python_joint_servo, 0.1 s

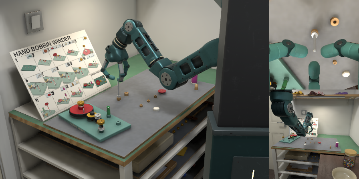R joints -48 45 88 23 -98 154, 410 428 103, 0 0 -100, -10 -100 0, 23, tips 0 -20 136, 18 10 136, -17 10 136. Torso joints 614. Base. Camera -954 266 664, 91 6 -40, 6 -100 -2
arm.servo_j([-0.833, 0.786, 1.529, 0.400, -1.711, 2.686])
arm.gripper.move(0.023)
arm.move_thumb(0.000, -0.020, 0.136)
arm.move_index(0.018, 0.010, 0.136)
arm.move_middle(-0.017, 0.010, 0.136)
torso.move(0.614)
base.move(0.000, 0.000, 0.000)

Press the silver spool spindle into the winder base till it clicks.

arm.servo_j([-0.833, 0.770, 1.528, 0.398, -1.695, 2.678])
arm.gripper.move(0.024)
arm.move_thumb(0.000, -0.019, 0.136)
